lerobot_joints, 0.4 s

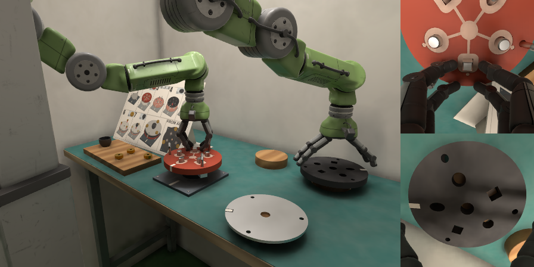R joints 28 30 30 16 153 90 8, 552 -453 57, 0 0 -100, -46 89 0, 126, tips 19 -101 127, 18 102 129, -18 102 129, -18 -101 130. L joints -34 -1 38 58 40 -117 8, 443 -47 82, 0 0 -100, -41 91 0, 29, tips 18 23 146, 18 -22 146, -18 -18 145, -18 18 145. Torso joints 814. Base. Camera -304 -528 406, 81 50 -30, 52 -85 -2
{"right_j1.pos": 28.4, "right_j2.pos": 30.0, "right_j3.pos": 29.6, "right_j4.pos": 15.8, "right_j5.pos": 153.4, "right_j6.pos": 89.8, "right_j7.pos": 7.9, "right_grip.pos": 100, "right_thumb_x.pos": 18.7, "right_thumb_y.pos": -100.5, "right_thumb_z.pos": 127.4, "right_index_x.pos": 18.4, "right_index_y.pos": 102.1, "right_index_z.pos": 128.7, "right_middle_x.pos": -18.4, "right_middle_y.pos": 102.4, "right_middle_z.pos": 128.6, "right_ring_x.pos": -18.4, "right_ring_y.pos": -100.8, "right_ring_z.pos": 129.6, "left_j1.pos": -34.0, "left_j2.pos": -0.8, "left_j3.pos": 38.0, "left_j4.pos": 58.4, "left_j5.pos": 39.6, "left_j6.pos": -117.5, "left_j7.pos": 8.0, "left_grip.pos": 23, "left_thumb_x.pos": 18.3, "left_thumb_y.pos": 23.1, "left_thumb_z.pos": 146.0, "left_index_x.pos": 18.4, "left_index_y.pos": -22.0, "left_index_z.pos": 145.8, "left_middle_x.pos": -18.4, "left_middle_y.pos": -18.2, "left_middle_z.pos": 145.5, "left_ring_x.pos": -18.4, "left_ring_y.pos": 18.1, "left_ring_z.pos": 145.4, "t1.pos": 814.5, "forward.pos": 0.0, "left.pos": 0.0, "turn_left.pos": 0.0}

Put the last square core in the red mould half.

{"right_j1.pos": 28.4, "right_j2.pos": 29.8, "right_j3.pos": 29.9, "right_j4.pos": 15.9, "right_j5.pos": 153.4, "right_j6.pos": 89.9, "right_j7.pos": 7.9, "right_grip.pos": 100, "right_thumb_x.pos": 18.7, "right_thumb_y.pos": -100.5, "right_thumb_z.pos": 127.4, "right_index_x.pos": 18.4, "right_index_y.pos": 101.8, "right_index_z.pos": 128.9, "right_middle_x.pos": -18.4, "right_middle_y.pos": 102.4, "right_middle_z.pos": 128.5, "right_ring_x.pos": -18.4, "right_ring_y.pos": -101.9, "right_ring_z.pos": 128.6, "left_j1.pos": -32.2, "left_j2.pos": -4.5, "left_j3.pos": 43.5, "left_j4.pos": 61.9, "left_j5.pos": 44.3, "left_j6.pos": -125.6, "left_j7.pos": 3.2, "left_grip.pos": 21, "left_thumb_x.pos": 18.3, "left_thumb_y.pos": 22.6, "left_thumb_z.pos": 146.2, "left_index_x.pos": 18.4, "left_index_y.pos": -21.7, "left_index_z.pos": 146.0, "left_middle_x.pos": -18.4, "left_middle_y.pos": -17.8, "left_middle_z.pos": 145.8, "left_ring_x.pos": -18.4, "left_ring_y.pos": 17.8, "left_ring_z.pos": 145.7, "t1.pos": 814.5, "forward.pos": 0.0, "left.pos": 0.0, "turn_left.pos": 0.0}
